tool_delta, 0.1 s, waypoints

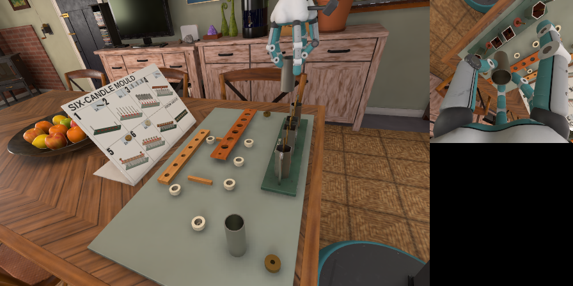R 183 160 597, -1 100 -1, -92 0 40, 35, tips 0 -25 146, 89 -29 145, 15 21 147, -15 21 146, -89 -29 145. Base. Camera 455, -7 56 83, 99 12 0

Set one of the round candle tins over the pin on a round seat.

R460485510500499500486t500507497i500499499m496494497r503495498l500500500 B501500500
